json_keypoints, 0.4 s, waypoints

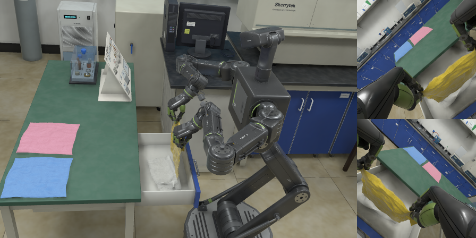R 366 -91 943, -1 1 -100, 99 14 -1, 0, tips 15 35 124, 25 45 124, 6 45 124, -10 43 56, -22 42 51. L 367 102 940, 1 -1 -100, -99 11 -1, 0, tips 18 -34 123, 25 -46 124, 5 -40 122, -10 -43 56, -22 -42 51. Base. Camera 626 1368 1918, -16 -82 -55, -99 13 9
{"right": {"points": [366.9, -92.2, 1062.9, 355.7, -92.8, 943.0, 375.5, -90.0, 942.8], "thumb": [15.5, 35.2, 124.1], "index": [24.9, 44.8, 123.9], "middle": [6.4, 45.1, 124.5], "ring": [-10.3, 43.1, 56.1], "little": [-22.0, 41.9, 50.9]}, "left": {"points": [365.4, 102.7, 1059.9, 356.6, 102.9, 939.8, 376.5, 100.7, 940.1], "thumb": [17.6, -34.5, 122.9], "index": [24.8, -46.4, 124.4], "middle": [5.4, -40.4, 121.6], "ring": [-10.0, -42.7, 55.7], "little": [-21.8, -41.6, 50.9]}, "base": [0.0, 0.0, 0.000]}

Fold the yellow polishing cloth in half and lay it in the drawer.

{"right": {"points": [360.7, -97.1, 1043.7, 349.2, -97.9, 923.9, 369.0, -95.0, 923.6], "thumb": [18.0, 63.0, 112.1], "index": [18.7, 34.4, 118.7], "middle": [4.5, 34.3, 117.8], "ring": [-10.4, 43.3, 56.0], "little": [-21.3, 40.9, 51.6]}, "left": {"points": [359.3, 97.3, 1040.7, 350.3, 98.2, 920.6, 370.1, 95.8, 920.8], "thumb": [18.0, -58.3, 113.3], "index": [18.7, -34.1, 118.9], "middle": [4.2, -34.3, 117.6], "ring": [-10.2, -42.4, 56.0], "little": [-21.2, -40.8, 51.6]}, "base": [0.7, 0.0, 0.000]}
